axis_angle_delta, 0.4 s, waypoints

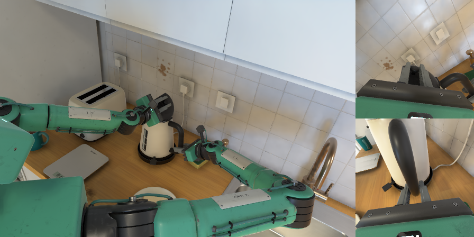R 617 -472 998, 71 53 -47, 61 -79 1, 23. L 670 -413 1200, 66 -75 -6, -53 -41 -74, 23. Camera -225 -245 1777, 79 -20 -58, -19 -98 7

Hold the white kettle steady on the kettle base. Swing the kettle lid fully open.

right position: 0.0 -0.1 0.0; rotation: -0.39 0.09 0.91 0.3; gripper: 0.0
left position: -1.4 -1.5 0.4; rotation: 0.68 -0.73 -0.04 17.8; gripper: 0.1
